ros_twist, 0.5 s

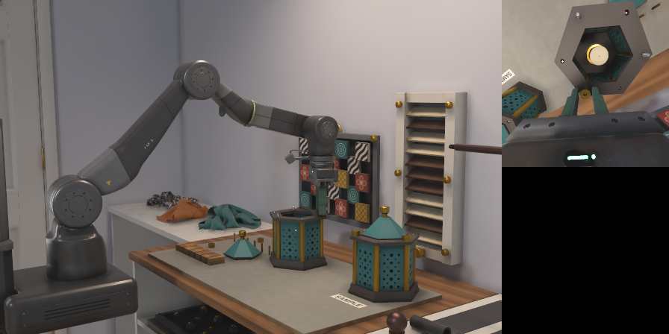R 707 -149 992, -1 0 -100, 44 90 0, 25. Base. Camera -364 -1486 1325, 53 84 -12, 85 -53 -1

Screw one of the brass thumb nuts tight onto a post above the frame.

twist: {linear: {x: 0.000, y: -0.001, z: -0.001}, angular: {x: -0.01, y: -0.01, z: -0.42}}
gripper: {position: 0.000}
cmd_vel: {linear: {x: 0.000, y: 0.000}, angular: {z: 0.000}}
